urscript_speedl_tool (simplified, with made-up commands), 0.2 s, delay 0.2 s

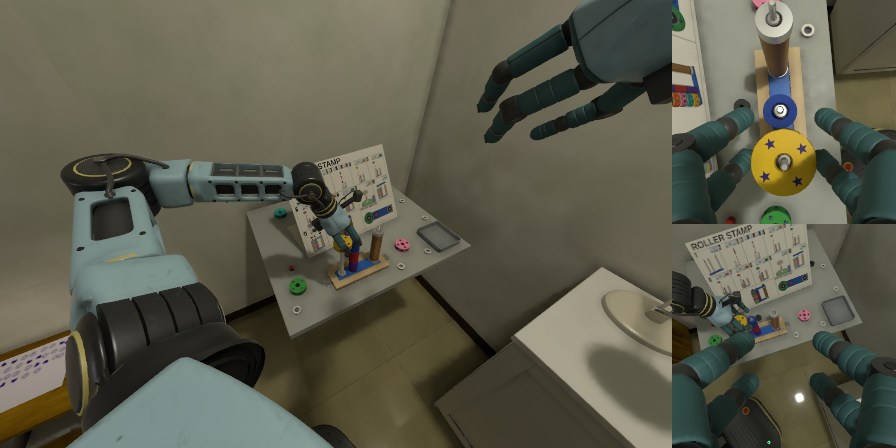R 200 74 264, -11 76 65, 99 0 16, 42, tips 19 -29 131, 19 29 131, -19 29 131, -19 -28 131. L 33 439 437, 41 90 17, 38 0 -92, 44, tips 19 30 131, 19 -30 131, -19 -30 131, -19 30 131. Base. Head 40 41. Camera 606, 0 66 75, 100 0 0

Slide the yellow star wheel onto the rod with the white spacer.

right: speedl(in_tool([0.000, 0.000, 0.000, 0.00, 0.00, 0.00]), a=5)
right: rq_move(160)
right: set_thumb([0.000, 0.000, 0.000])
right: set_index([0.000, 0.000, 0.000])
right: set_middle([0.000, 0.000, 0.000])
right: set_ring([0.000, 0.000, 0.000])
left: speedl(in_tool([-0.007, 0.002, -0.008, -0.01, 0.66, 0.00]), a=5)
left: rq_move(155)
left: set_thumb([0.000, 0.000, 0.000])
left: set_index([0.000, 0.000, 0.000])
left: set_middle([0.000, 0.000, 0.000])
left: set_ring([0.000, 0.000, 0.000])
set_base([0.000, 0.000, 0.00])
set_head([0.00, 0.00])
